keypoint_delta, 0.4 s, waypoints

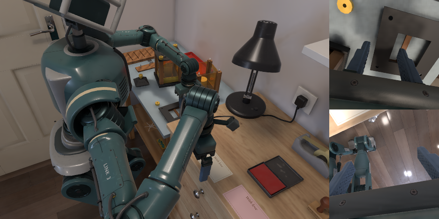R 82 564 425, 0 100 -1, 30 -1 -95, 110. L 103 768 896, 0 100 0, -89 0 -46, 48. Base. Camera 1597, 0 67 75, 100 0 0

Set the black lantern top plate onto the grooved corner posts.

R500500500 L498527501499499501500499500
